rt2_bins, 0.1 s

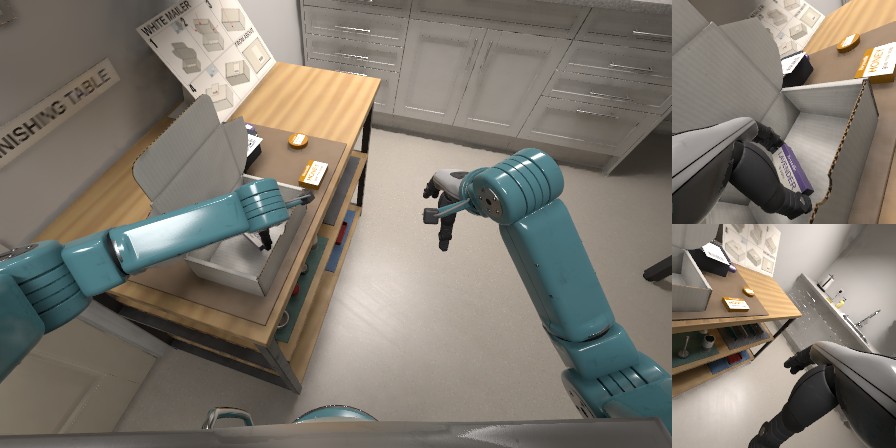R 460 -195 953, 0 0 -100, 100 0 0, 96, tips 15 -12 123, 21 106 124, 4 106 125. L 498 165 856, -1 0 -100, -71 -71 0, 70, tips 16 -5 125, 21 -90 126, 5 -90 125. Base. Camera 123 -2 1408, 58 -1 -81, -2 -100 0

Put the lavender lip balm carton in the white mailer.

0 128 128 128 128 128 128 0 128 128 128 128 128 128 128 128 128 128 128 122 128 128 128 109 129 129 128 127 127 128 128 128 128 128 128 128
